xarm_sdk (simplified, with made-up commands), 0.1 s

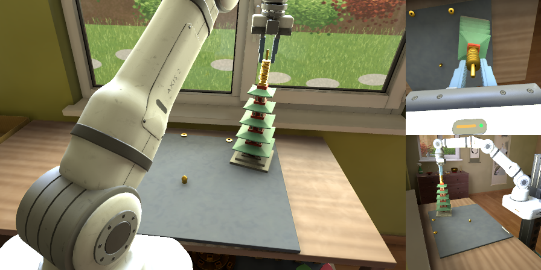R 674 -284 388, 0 0 -100, -5 -100 0, 24. Base. Camera -159 -167 600, 86 7 -51, 10 -99 2
arm.set_servo_cartesian([673.9, -284.1, 388.1, 179.9, -0.1, -3.0])
arm.set_gripper_position(187)
base.move(0.0, 0.0, 0.0)

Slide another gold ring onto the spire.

arm.set_servo_cartesian([673.8, -284.0, 387.8, 180.0, -0.1, -3.0])
arm.set_gripper_position(270)
base.move(-0.1, 0.0, 0.0)
